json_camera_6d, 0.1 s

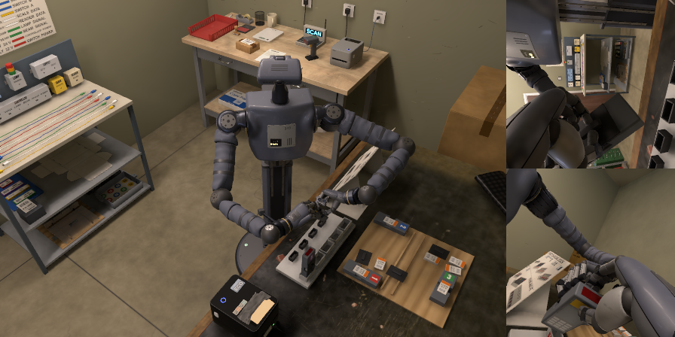R 229 169 1719, 59 6 80, 55 -76 -35, 21, tips 15 27 124, 24 64 125, 6 64 125, -10 40 62, -21 39 56. L 272 175 1777, -68 70 23, 49 66 -57, 3, tips 19 -33 107, 18 -57 109, 6 -45 63, -10 -43 56, -22 -42 51. Base. Camera 2362, -4 -75 -66
{"right": {"position": [0.229, 0.169, 1.719], "rotation": [-0.590, -0.650, 0.479, 0.550, -0.757, -0.351], "gripper": 0.021, "thumb": [0.015, 0.027, 0.124], "index": [0.024, 0.064, 0.125], "middle": [0.006, 0.064, 0.125], "ring": [-0.010, 0.040, 0.062], "little": [-0.021, 0.039, 0.056]}, "left": {"position": [0.272, 0.175, 1.777], "rotation": [0.549, 0.277, 0.789, 0.490, 0.658, -0.572], "gripper": 0.003, "thumb": [0.019, -0.033, 0.107], "index": [0.018, -0.057, 0.109], "middle": [0.006, -0.045, 0.063], "ring": [-0.010, -0.043, 0.056], "little": [-0.022, -0.042, 0.051]}, "base": [0.000, 0.000, 0.000]}

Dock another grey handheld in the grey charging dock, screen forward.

{"right": {"position": [0.229, 0.169, 1.719], "rotation": [-0.590, -0.650, 0.480, 0.549, -0.758, -0.352], "gripper": 0.006, "thumb": [0.019, 0.064, 0.108], "index": [0.021, 0.045, 0.118], "middle": [0.005, 0.046, 0.117], "ring": [-0.010, 0.040, 0.060], "little": [-0.021, 0.039, 0.054]}, "left": {"position": [0.272, 0.175, 1.777], "rotation": [0.548, 0.278, 0.789, 0.490, 0.658, -0.572], "gripper": 0.004, "thumb": [0.019, -0.032, 0.107], "index": [0.018, -0.059, 0.109], "middle": [0.006, -0.045, 0.064], "ring": [-0.010, -0.043, 0.056], "little": [-0.022, -0.042, 0.051]}, "base": [0.000, 0.000, 0.000]}
